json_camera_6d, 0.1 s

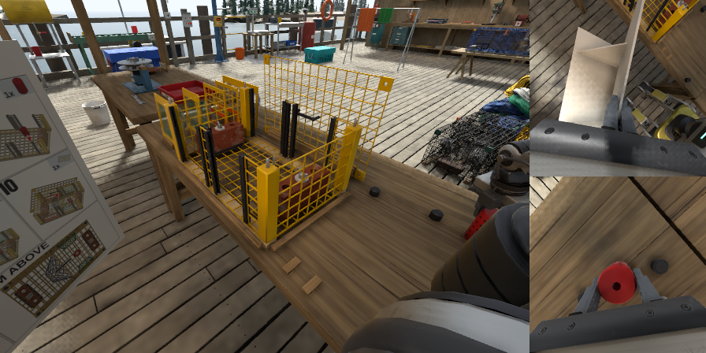R 578 114 588, 26 75 60, 17 58 -80, 54. L -305 0 94, 10 57 82, 96 16 -23, 3. Base. Head -40 36. Camera 1234, 0 -81 -59
{"right": {"position": [0.578, 0.114, 0.588], "rotation": [0.950, -0.311, -0.022, 0.171, 0.578, -0.798], "gripper": 0.054}, "left": {"position": [-0.305, 0.000, 0.094], "rotation": [0.260, -0.807, 0.531, 0.961, 0.160, -0.227], "gripper": 0.003}, "base": [0.000, 0.000, 0.000], "head": [-0.698, 0.628]}

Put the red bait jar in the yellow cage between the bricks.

{"right": {"position": [0.578, 0.105, 0.581], "rotation": [0.951, -0.310, -0.021, 0.171, 0.578, -0.798], "gripper": 0.050}, "left": {"position": [-0.305, -0.001, 0.094], "rotation": [0.261, -0.806, 0.531, 0.960, 0.161, -0.227], "gripper": 0.000}, "base": [0.000, 0.000, 0.000], "head": [-0.698, 0.628]}
